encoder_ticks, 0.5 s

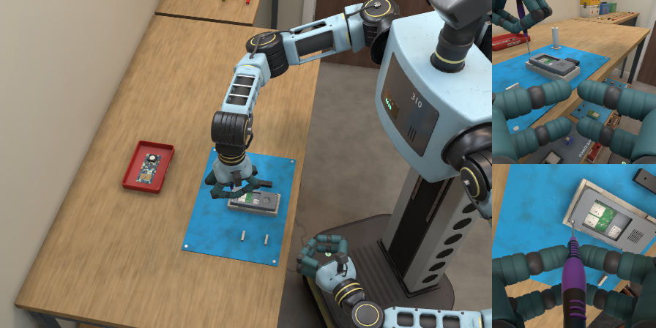R joints 74 15 -70 81 -107 101 63, 503 -28 85, -1 3 -100, -100 4 1, 3, tips 18 -10 107, 19 9 107, -19 5 109, -19 -4 109. L joints -8 63 -18 112 145 -55 -10, 375 142 76, 11 -99 -12, -99 -11 0, 3, tips 19 10 109, 19 -10 109, -19 -10 109, -19 10 109. Torso joints 652. Base. Camera 707 680 1135, -19 -59 -79, -95 31 0
2889,2222,1250,2965,831,3197,2768,3,18,-10,107,19,9,107,-19,5,109,-19,-4,109,1954,2766,1846,3321,3696,1425,1930,3,19,10,109,19,-10,109,-19,-10,109,-19,10,109,652,0,0,2048

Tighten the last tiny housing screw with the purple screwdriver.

2914,2264,1206,3021,881,3198,1963,0,18,0,100,28,-6,94,-19,-13,92,-19,14,92,1954,2764,1844,3319,3695,1425,1929,3,19,10,109,19,-10,109,-19,-10,109,-19,10,109,653,0,0,2048
